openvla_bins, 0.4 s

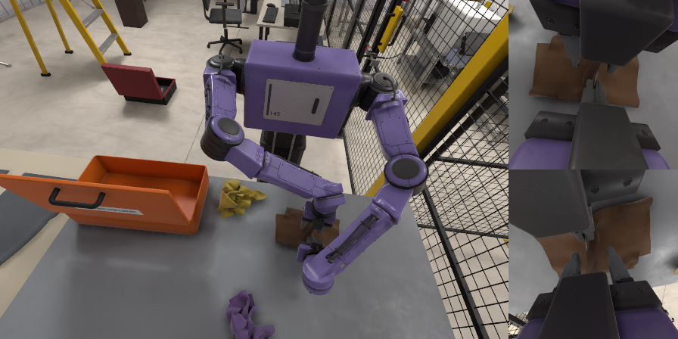R 201 202 818, -5 62 78, -97 -23 12, 51. L 193 249 798, 15 -9 98, 97 22 -13, 3. Base. Camera 1657, 4 -62 -78

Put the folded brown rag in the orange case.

129 122 123 128 129 127 153 128 122 119 128 127 128 0 128 128 128
